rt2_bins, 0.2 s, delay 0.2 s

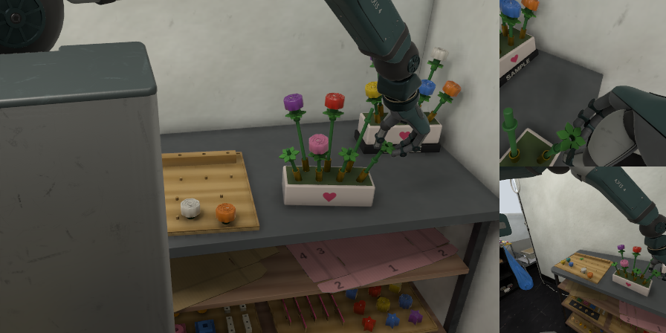R 400 -628 163, 38 22 -90, -20 -93 -32, 27, tips 15 23 125, 24 69 126, 6 60 125. Base. Camera -433 -96 669, 83 -23 -51, -26 -97 2

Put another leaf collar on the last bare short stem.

0 129 128 126 128 127 127 224 128 128 128 128 128 128 128 128 128 128 128 128
